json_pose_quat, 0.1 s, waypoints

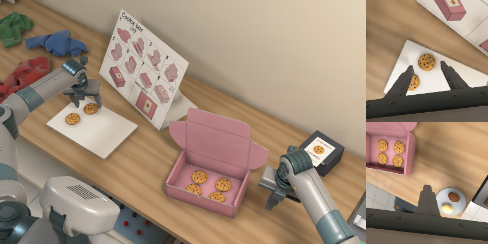R 587 -265 169, 6 21 -98, 10 -98 -20, 0. L 777 543 62, 28 12 -95, 40 -92 0, 76. Base. Camera -335 -474 1581, 58 32 -75, 46 -89 -2
{"right": {"position": [0.587, -0.265, 0.169], "rotation": [0.102, -0.993, -0.045, -0.035], "gripper": 0.000}, "left": {"position": [0.777, 0.543, 0.062], "rotation": [0.031, -0.967, -0.202, -0.153], "gripper": 0.076}, "base": [0.000, 0.000, 0.000]}

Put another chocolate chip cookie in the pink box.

{"right": {"position": [0.588, -0.265, 0.168], "rotation": [0.102, -0.993, -0.041, -0.036]}, "left": {"position": [0.785, 0.545, 0.028], "rotation": [0.032, -0.968, -0.197, -0.151]}}
